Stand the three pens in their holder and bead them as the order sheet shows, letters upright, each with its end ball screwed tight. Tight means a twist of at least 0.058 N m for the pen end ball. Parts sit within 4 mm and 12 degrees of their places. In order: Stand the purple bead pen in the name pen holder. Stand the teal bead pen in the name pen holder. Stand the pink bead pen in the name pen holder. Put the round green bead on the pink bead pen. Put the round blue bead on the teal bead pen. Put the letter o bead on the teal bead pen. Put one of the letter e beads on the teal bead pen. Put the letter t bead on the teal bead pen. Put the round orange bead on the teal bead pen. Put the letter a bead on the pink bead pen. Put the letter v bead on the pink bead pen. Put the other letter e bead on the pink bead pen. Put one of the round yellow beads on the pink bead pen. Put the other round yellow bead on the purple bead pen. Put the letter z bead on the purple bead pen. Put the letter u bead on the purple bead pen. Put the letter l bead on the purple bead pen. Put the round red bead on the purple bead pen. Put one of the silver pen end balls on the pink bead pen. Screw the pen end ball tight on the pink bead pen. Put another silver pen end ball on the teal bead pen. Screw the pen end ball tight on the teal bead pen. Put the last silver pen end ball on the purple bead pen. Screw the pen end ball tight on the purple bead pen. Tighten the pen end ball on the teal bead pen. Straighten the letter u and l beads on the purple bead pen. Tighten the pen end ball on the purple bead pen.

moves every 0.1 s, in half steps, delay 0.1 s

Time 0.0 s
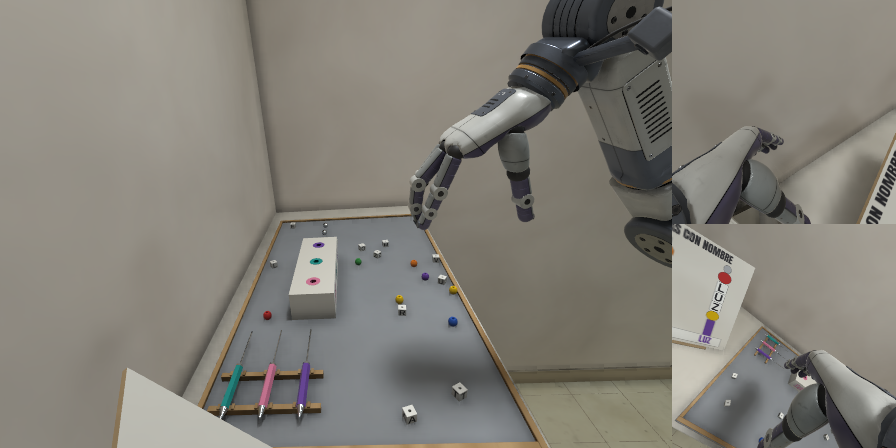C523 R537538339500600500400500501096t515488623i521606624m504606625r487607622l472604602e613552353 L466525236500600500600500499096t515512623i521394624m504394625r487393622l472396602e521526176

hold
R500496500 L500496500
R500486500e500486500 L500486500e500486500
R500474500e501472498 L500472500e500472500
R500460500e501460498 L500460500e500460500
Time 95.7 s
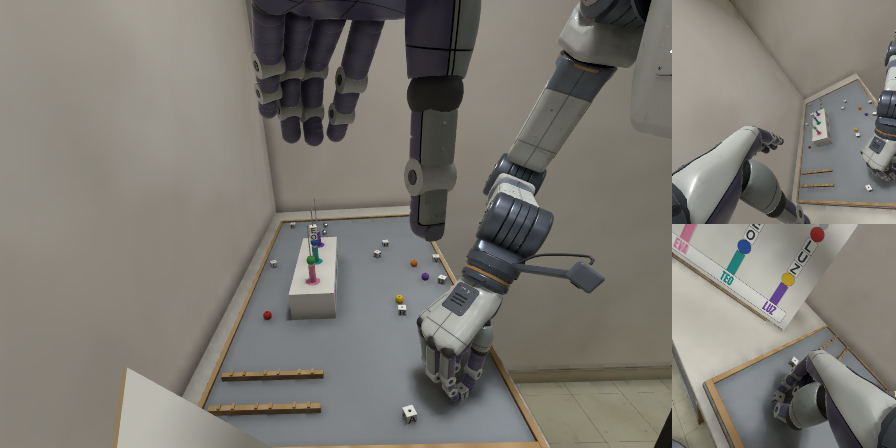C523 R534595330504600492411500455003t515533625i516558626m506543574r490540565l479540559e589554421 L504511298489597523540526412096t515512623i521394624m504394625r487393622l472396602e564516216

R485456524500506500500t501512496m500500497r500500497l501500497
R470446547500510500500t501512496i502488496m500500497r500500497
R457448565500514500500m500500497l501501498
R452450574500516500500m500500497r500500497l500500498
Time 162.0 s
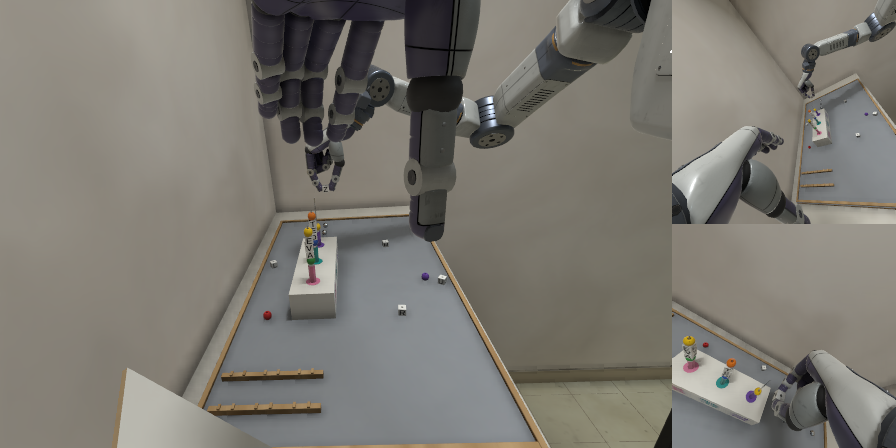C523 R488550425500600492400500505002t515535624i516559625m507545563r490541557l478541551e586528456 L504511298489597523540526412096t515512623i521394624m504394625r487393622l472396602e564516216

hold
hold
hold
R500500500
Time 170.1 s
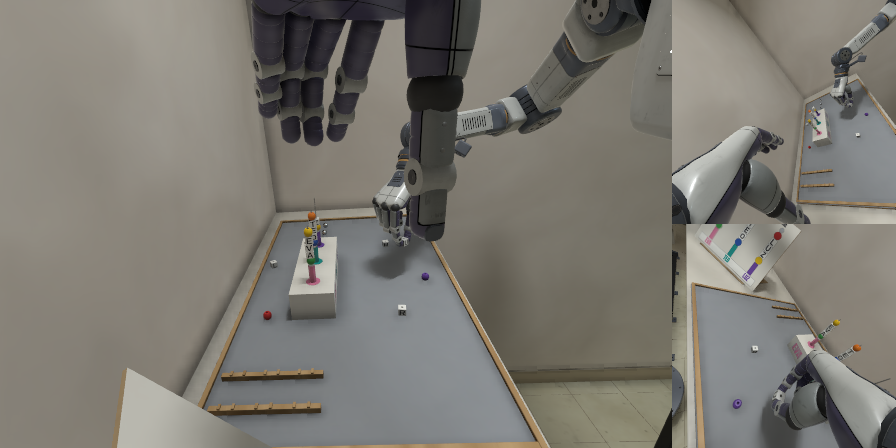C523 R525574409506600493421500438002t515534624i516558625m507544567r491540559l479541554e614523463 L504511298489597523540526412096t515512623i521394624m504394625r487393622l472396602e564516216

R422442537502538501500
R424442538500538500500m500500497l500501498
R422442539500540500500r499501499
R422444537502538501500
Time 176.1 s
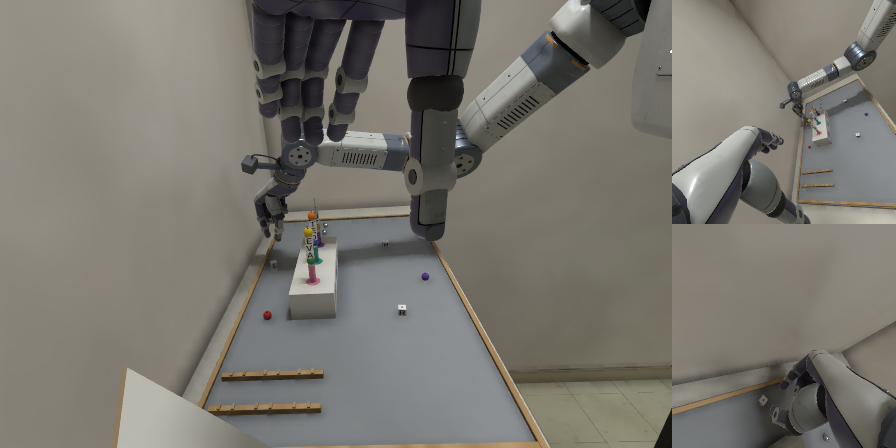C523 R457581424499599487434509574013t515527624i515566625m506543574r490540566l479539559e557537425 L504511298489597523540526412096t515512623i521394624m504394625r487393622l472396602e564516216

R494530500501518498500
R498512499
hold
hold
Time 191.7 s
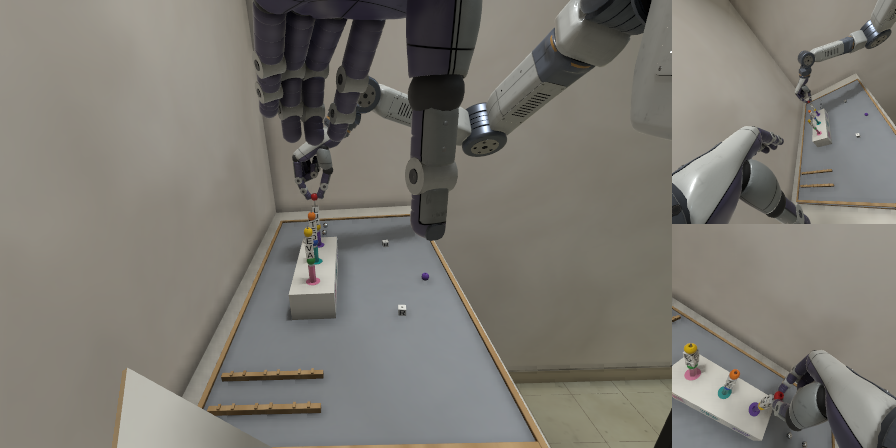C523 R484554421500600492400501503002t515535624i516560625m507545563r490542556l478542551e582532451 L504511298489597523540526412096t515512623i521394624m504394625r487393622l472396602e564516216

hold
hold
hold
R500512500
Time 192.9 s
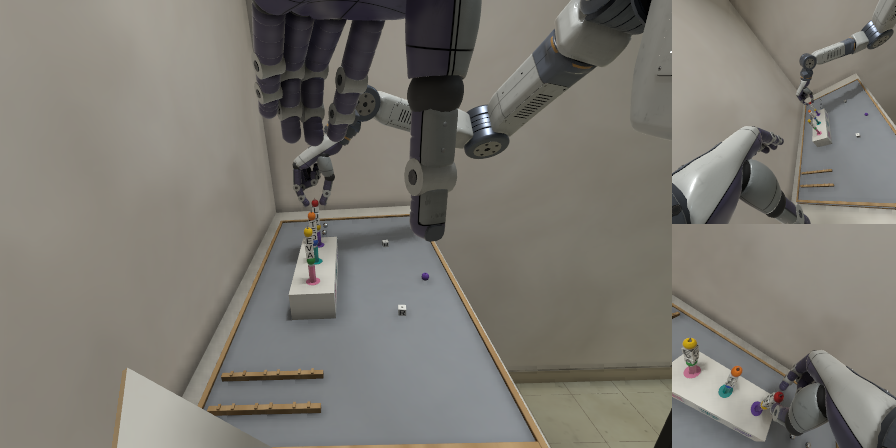C523 R484558421500600492400500503012t515528624i516566625m507544566r490541559l478540553e583533451 L504511298489597523540526412096t515512623i521394624m504394625r487393622l472396602e564516216

hold
Rr500500504l500500503
R500488500m500500502r500500502l500500502
R500470500i499499500m500500502r500500502l500500502
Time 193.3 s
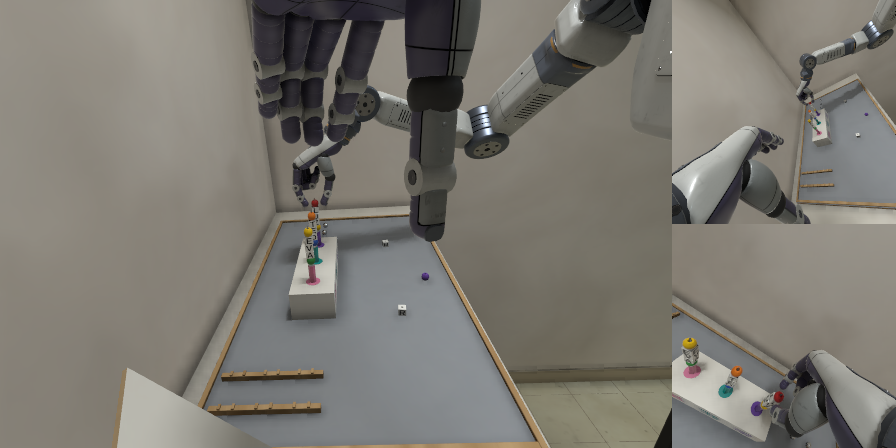C523 R484557421500600492400501503013t515527624i516567625m506543572r490541564l478540558e583533451 L504511298489597523540526412096t515512623i521394624m504394625r487393622l472396602e564516216

R499456502
R499452502
R500462500
hold
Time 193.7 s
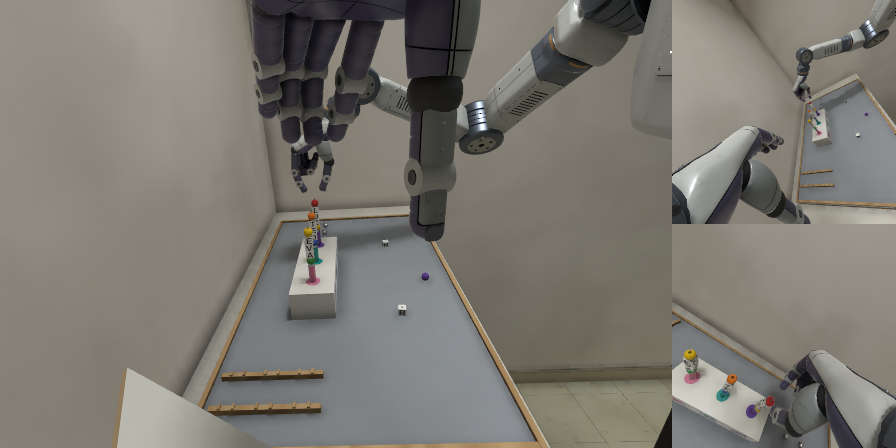C523 R484548421500600492400500503013t515527624i515566625m506543574r490541566l478539559e580530452 L504511298489597523540526412096t515512623i521394624m504394625r487393622l472396602e564516216

hold
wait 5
Rt500499501i500502501m500500501
Rt499491502i500512502m499501511
Rt499477503i504525502m499512533
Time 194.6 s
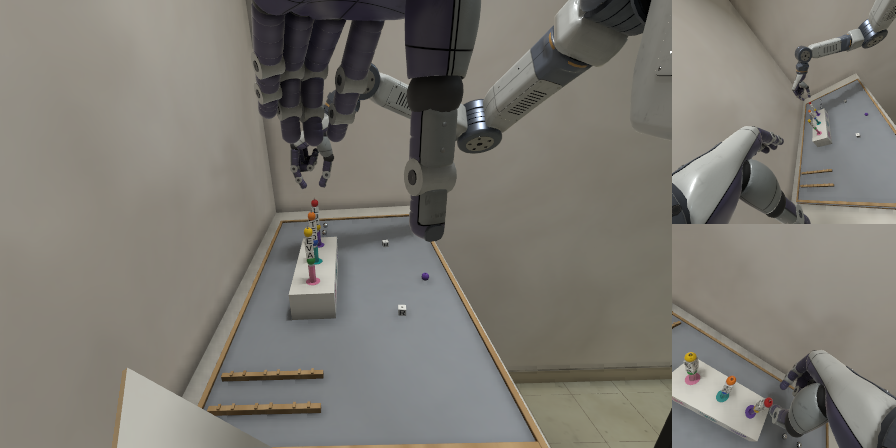C523 R484548421500600492400500503014t515526624i515568626m506543575r490541566l478539559e580530452 L504511298489597523540526412096t515512623i521394624m504394625r487393622l472396602e564516216

Rt500467499i506528499m499542547
Rt501471497i505524497m500555539
Rt501482496i505516496m501548517
Rm501527502
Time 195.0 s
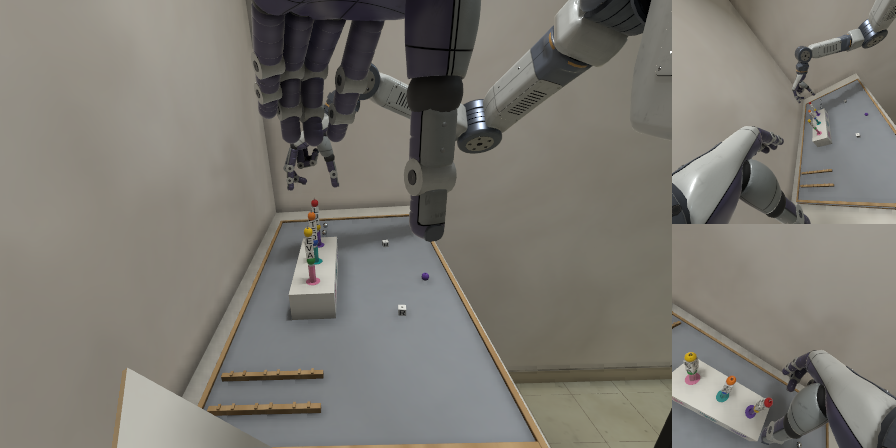C523 R484548421500600492400501503087t515492624i521600626m505588626r490541566l478539559e580530452 L504511298489597523540526412096t515512623i521394624m504394625r487393622l472396602e564516216

Ri503503499
Ri501501500
Rm500502500
hold
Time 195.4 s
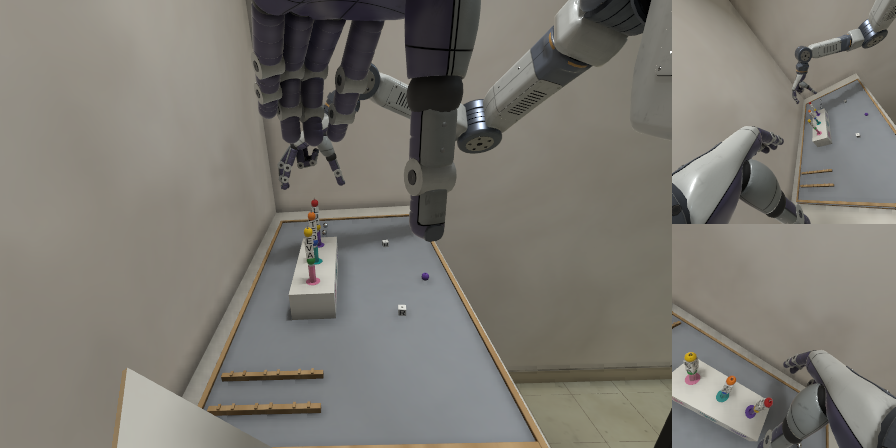C523 R484548421500600492400500503096t515488623i524606624m506606625r490541566l478539559e580530452 L504511298489597523540526412096t515512623i521394624m504394625r487393622l472396602e564516216

hold
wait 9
R502514524500496500500t500507501i500495501m500496499
R503530550502488501500t500517501i500485501m500488499
R502552565502478501500i500485501m500488500
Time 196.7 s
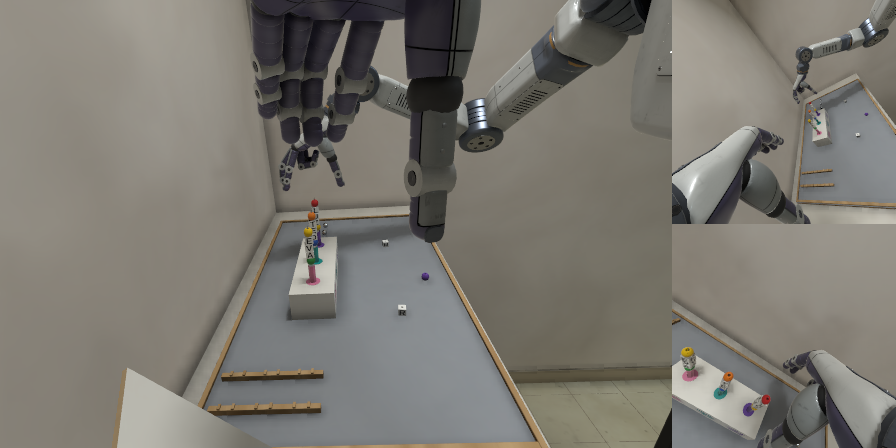C523 R484551426501600492400501499090t515495624i524599625m506601625r490541566l478539559e583529454 L504511298489597523540526412096t515512623i521394624m504394625r487393622l472396602e564516216

R500572568504470500500t500513500i500488500m500487500
R502584565506466500500t500514500i500489500m500487500
R502586558506466502500t500515500i500488500m500488500
R503588556506464502500t500514500i500488500m500488500
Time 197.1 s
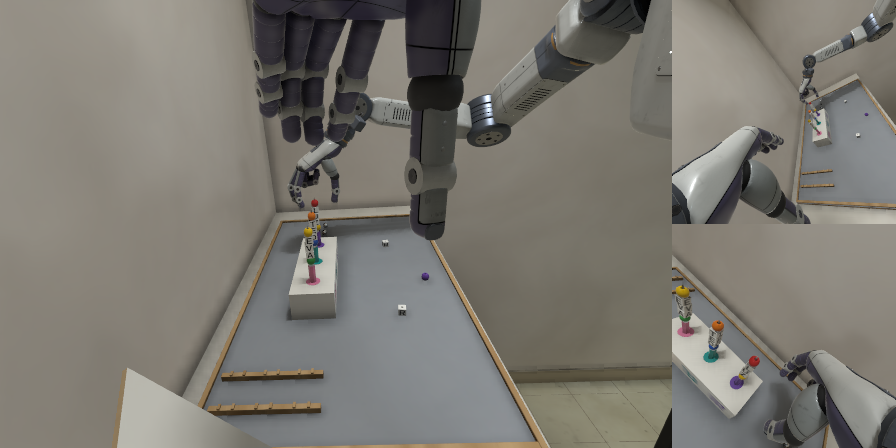C523 R485568440502600496403501475055t515514624i524582626m506585625r490541566l478539559e587528457 L504511298489597523540526412096t515512623i521394624m504394625r487393622l472396602e564516216

R503586556505464504500t500511500i500488500m500488500
R501574549505470504500t500509500i500488500m500488500
R501558537504476501500t500503500i500494500m500489500
R501532522504486501500t500502500i500495500m500496500
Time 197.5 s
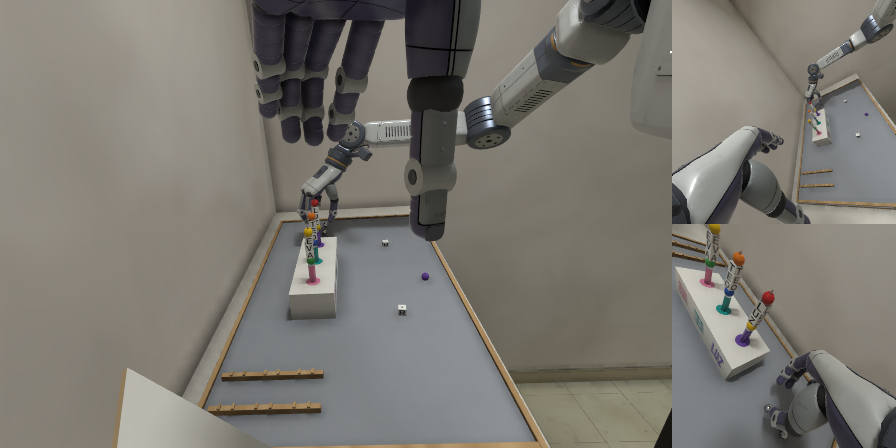C523 R485584451501600499411501454029t515525624i524568626m506570625r490541566l478539559e585529455 L504511298489597523540526412096t515512623i521394624m504394625r487393622l472396602e564516216

Rt500498500i500499500m501500500
Rt500504499i500496499m500499499r500500499
R501500498500500500500t500502500i500499500m500498500r500500501
R500500500t500503500i500498500r500499500
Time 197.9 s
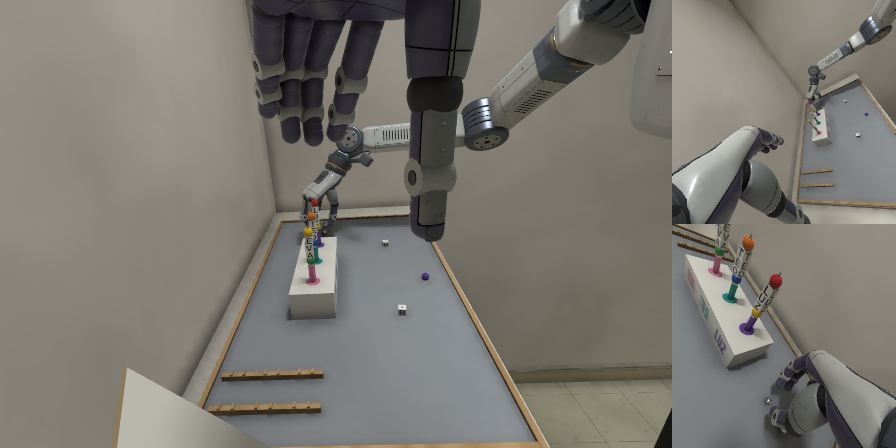C523 R485585452500600500412500452024t515527624i524565625m506568625r490541565l478539559e585529455 L504511298489597523540526412096t515512623i521394624m504394625r487393622l472396602e564516216

Rt500506499i500497500m500497500r500500498l501500498
Rt500501500i500499500m500499500r499500500l501500500
Rt500499500i500502500r500500501
hold
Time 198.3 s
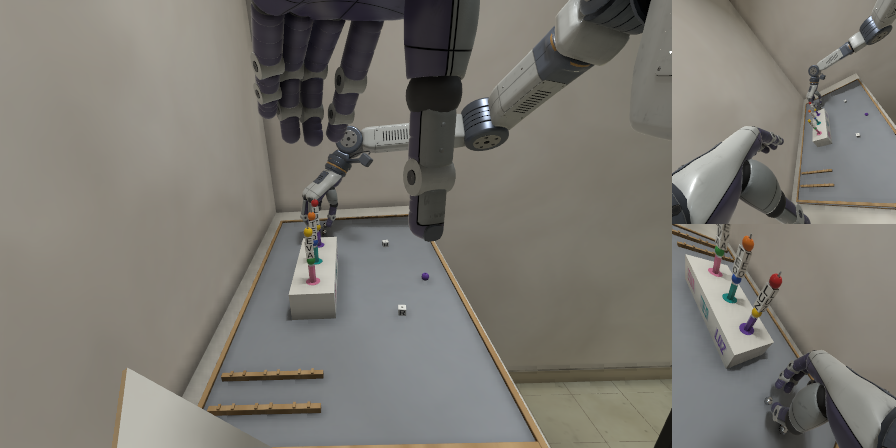C523 R485585452500600500412500452021t515529624i524564625m506566625r490540565l479539559e585529455 L504511298489597523540526412096t515512623i521394624m504394625r487393622l472396602e564516216

Rl500500501
R500512500
R497536501
R497548501
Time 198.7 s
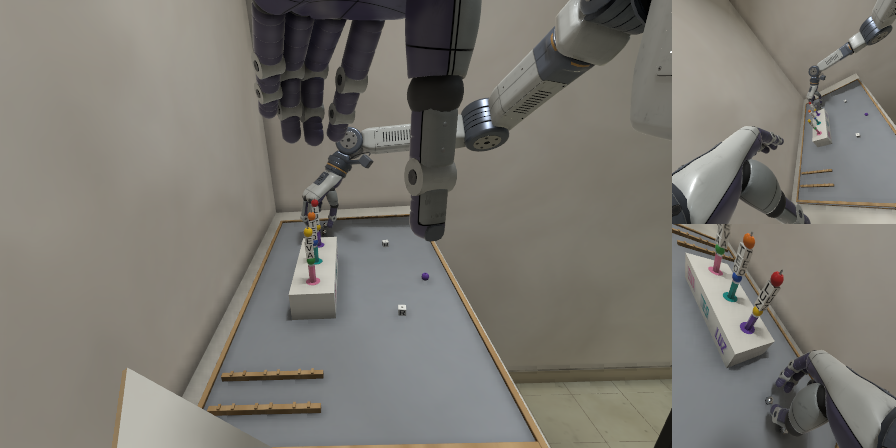C523 R485589452500600500412500452023t515528624i524566625m506566625r490540566l479539560e584531453 L504511298489597523540526412096t515512623i521394624m504394625r487393622l472396602e564516216

R497542501
R500528500
R500510500
hold
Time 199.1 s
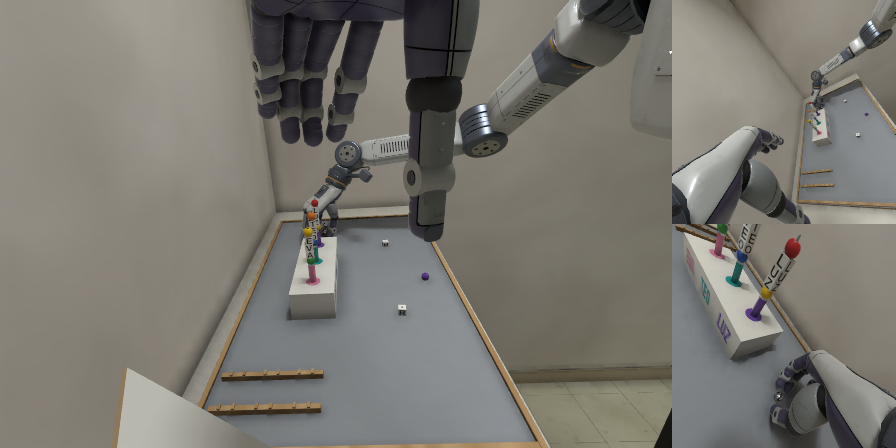C523 R484595452500600500412500452023t515528624i524566625m506566625r490540566l479539560e583533451 L504511298489597523540526412096t515512623i521394624m504394625r487393622l472396602e564516216

Rt500504500i500495500m500496500
hold
Ri500495500m500496500
Rt500503500i500495500m500496500
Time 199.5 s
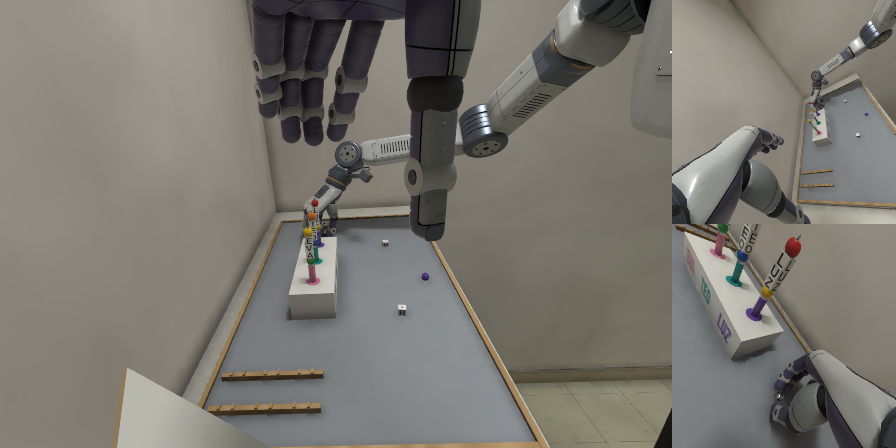C523 R484595452500600500412500452016t515531624i524561625m506562625r490540566l479539560e583533451 L504511298489597523540526412096t515512623i521394624m504394625r487393622l472396602e564516216

Ri500495500m500496500
Rt499503501i500494500m500496501
Rt499503501i500494500m500496501
R500502500t500504500i500494500m500495500
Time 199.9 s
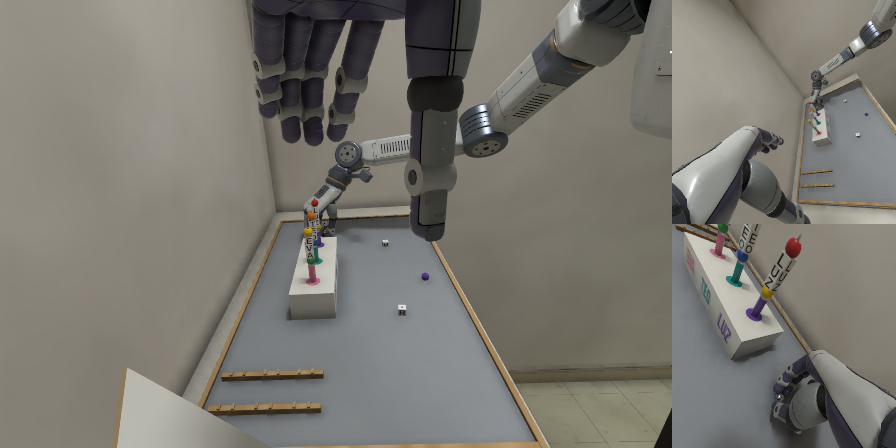C523 R484595452500600500412500452008t515534625i524556626m506557626r490540566l479539560e583533451 L504511298489597523540526412096t515512623i521394624m504394625r487393622l472396602e564516216

Rt500501499i500497499m500494499
Rt500504499i499497499m500498499
Rt501509497i499496498m500498498r500500499l500500499
Rt501513496i498494498m500497498r500500497l500500497
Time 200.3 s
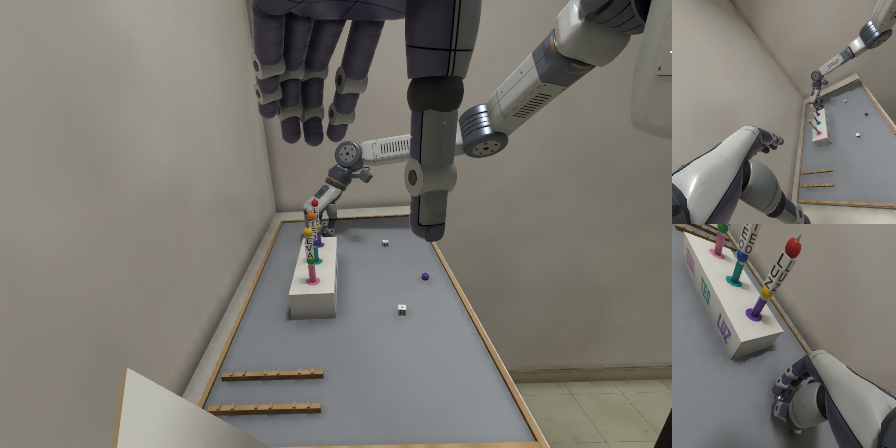C523 R484595452500600500412500452005t515534625i524554626m506555625r490540566l479539560e583533451 L504511298489597523540526412096t515512623i521394624m504394625r487393622l472396602e564516216

Rt501512497l501500497
Rt501509498r500500497
Rt501510498r500500497l501501498
Rl500500498
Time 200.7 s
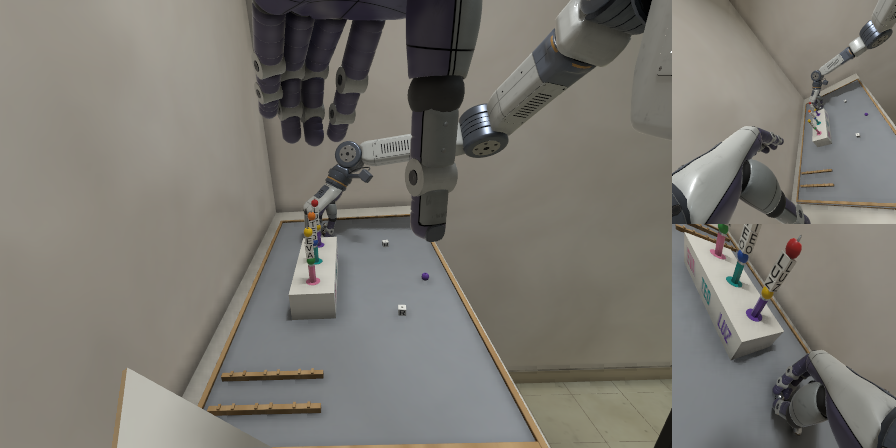C523 R484595452500600500412500452004t515536625i524554626m506555625r490540562l479540556e583533451 L504511298489597523540526412096t515512623i521394624m504394625r487393622l472396602e564516216

Rr500500497l500500498
R500498500500498500500t502510497r500500497l500500498
R501476496500496500500
R502452490499494502500m499495498r500501497l500501498
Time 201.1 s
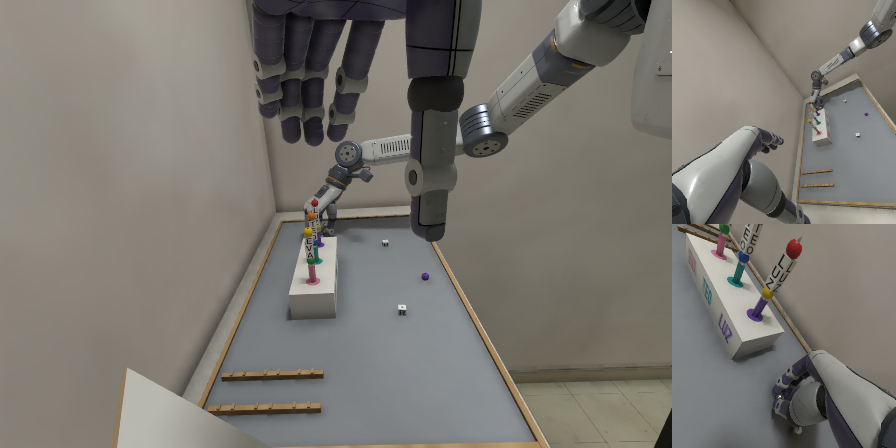C523 R485593451500600500413500451004t515536625i524554626m506555625r490540559l479540554e583532452 L504511298489597523540526412096t515512623i521394624m504394625r487393622l472396602e564516216

R505432476500486500500
R509422463500476500500
R510418457500472500500m500496498r499501499l500501499
R510418455498472499500
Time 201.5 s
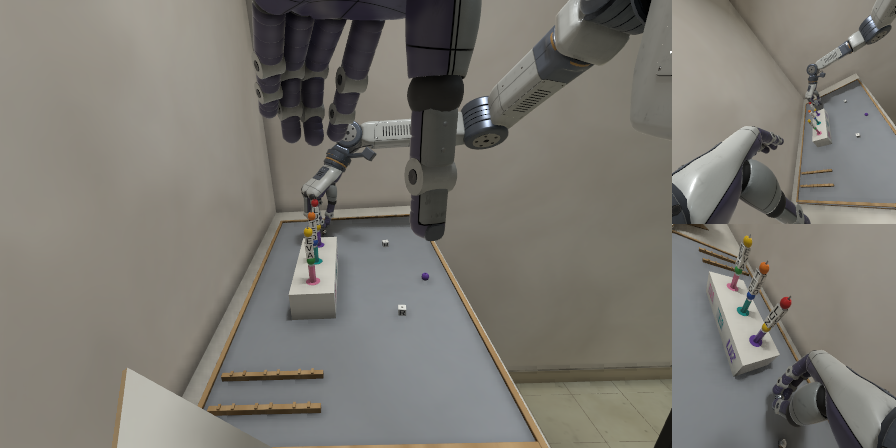C523 R486577444500600500421500438003t515536625i524554626m506555625r490541557l478541552e584528456 L504511298489597523540526412096t515512623i521394624m504394625r487393622l472396602e564516216

R510418455498472499500
R510418455498470499500r500502499
R509420452500468500500
R507420445500468500500
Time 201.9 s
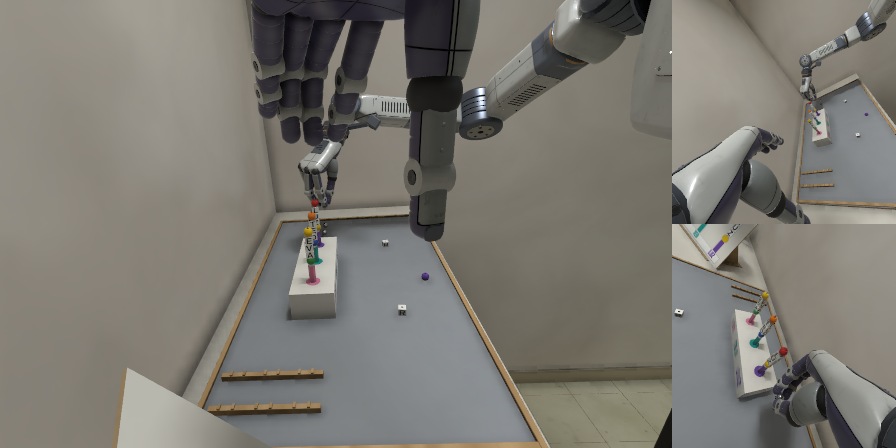C523 R489559434499600500437500422003t515536625i524554626m506555625r490543556l478542551e581523459 L504511298489597523540526412096t515512623i521394624m504394625r487393622l472396602e564516216

R503428435499468497500
R500438425499466497500
R494454417498464499500
R490468411500464500500
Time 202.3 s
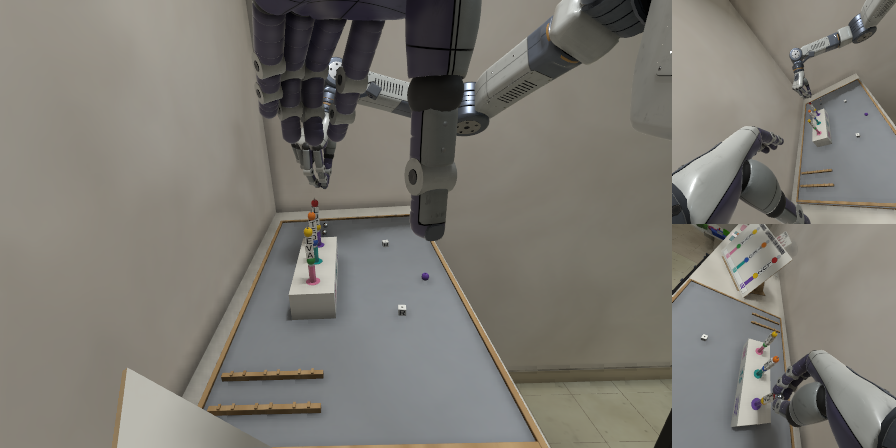C523 R489546419500600500459500409003t515536625i524554626m506555625r490543556l478542551e572521456 L504511298489597523540526412096t515512623i521394624m504394625r487393622l472396602e564516216

R486484405500466500500
R482498399498468499500
R479508401498468499500
R478510403500470500500
